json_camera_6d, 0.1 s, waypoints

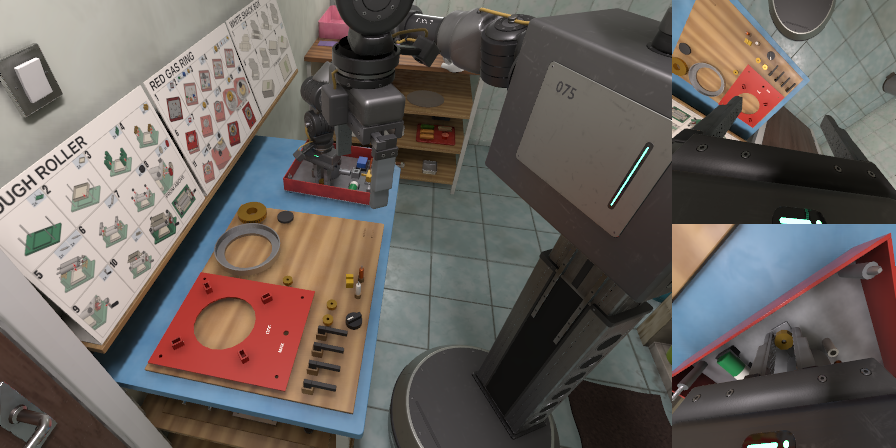R -42 -135 1224, 0 73 68, -82 -39 42, 24. L 31 -70 501, 0 73 69, 33 65 -69, 110. Base. Camera 779, 0 -73 -69
{"right": {"position": [-0.042, -0.135, 1.224], "rotation": [-0.572, 0.563, -0.597, -0.820, -0.389, 0.419], "gripper": 0.024}, "left": {"position": [0.031, -0.070, 0.501], "rotation": [0.943, -0.228, 0.242, 0.332, 0.646, -0.687], "gripper": 0.110}, "base": [0.000, 0.000, 0.000]}

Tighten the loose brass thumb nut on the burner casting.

{"right": {"position": [-0.042, -0.136, 1.224], "rotation": [-0.995, 0.072, -0.076, -0.104, -0.679, 0.727], "gripper": 0.000}, "left": {"position": [0.031, -0.070, 0.500], "rotation": [0.943, -0.228, 0.242, 0.332, 0.646, -0.687], "gripper": 0.110}, "base": [0.000, 0.000, 0.001]}
